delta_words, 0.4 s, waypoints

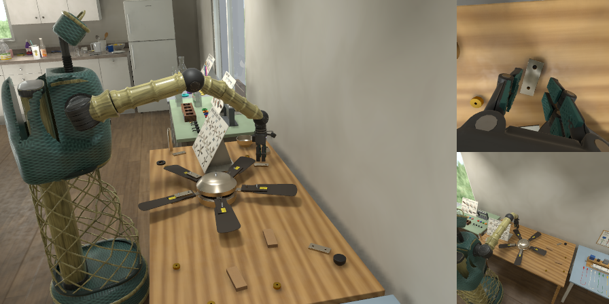R 153 889 2045, 0 100 0, -16 0 -99, 48. Base. Camera 1708, -2 39 92, 100 4 0

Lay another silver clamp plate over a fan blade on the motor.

R left 12 down 32 away 4 tipaway 0 B500500500
